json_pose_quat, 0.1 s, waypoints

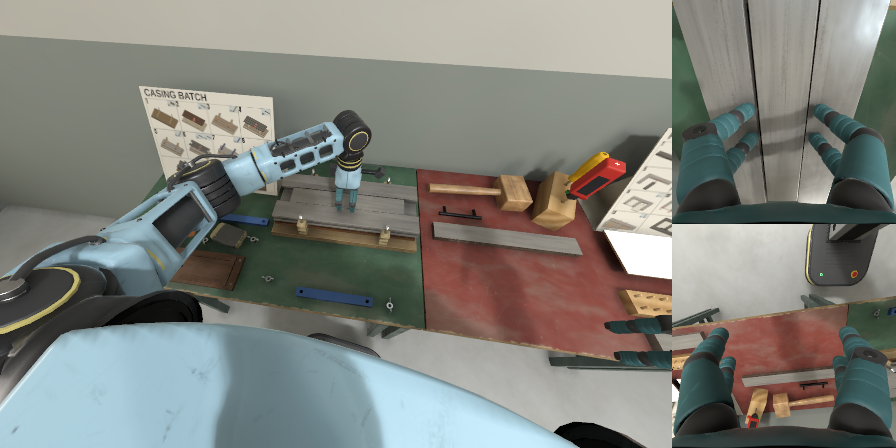R 245 -403 291, 0 0 -100, 0 100 0, 112, tips 19 -66 131, 19 66 131, -19 66 131, -19 -66 131. L 527 100 99, 0 0 -100, -99 -13 0, 60, tips 18 38 130, 19 -38 131, -19 -38 131, -19 37 131. Base. Head 16 58. Camera 119 17 619, 51 15 -85, 27 -96 0
{"right": {"position": [0.245, -0.403, 0.291], "rotation": [0.000, 0.000, -1.000, -0.002], "gripper": 0.112, "thumb": [0.019, -0.066, 0.131], "index": [0.019, 0.066, 0.131], "middle": [-0.019, 0.066, 0.131], "ring": [-0.019, -0.066, 0.131]}, "left": {"position": [0.527, 0.100, 0.099], "rotation": [0.002, 0.753, -0.658, 0.000], "gripper": 0.060, "thumb": [0.018, 0.038, 0.130], "index": [0.019, -0.038, 0.131], "middle": [-0.019, -0.038, 0.131], "ring": [-0.019, 0.037, 0.131]}, "base": [0.000, 0.000, 0.000], "head": [0.278, 1.013]}

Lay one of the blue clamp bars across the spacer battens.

{"right": {"position": [0.245, -0.403, 0.290], "rotation": [0.000, 0.000, -1.000, 0.001]}, "left": {"position": [0.526, 0.101, 0.113], "rotation": [0.001, 0.752, -0.659, 0.000], "gripper": 0.057, "thumb": [0.018, 0.035, 0.131], "index": [0.019, -0.035, 0.131], "middle": [-0.019, -0.035, 0.131], "ring": [-0.019, 0.034, 0.131]}, "base": [0.000, 0.000, 0.001]}
